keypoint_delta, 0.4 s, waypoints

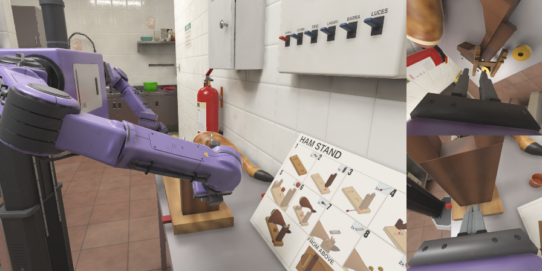R 2 347 673, -17 67 72, 97 0 23, 3. L -203 383 1317, 23 73 65, -74 56 -37, 26. Base. Camera 469, 0 25 97, 100 1 0

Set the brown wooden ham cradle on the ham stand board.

R500500500496501498505501500 L497503521504502496500499501 B500500500
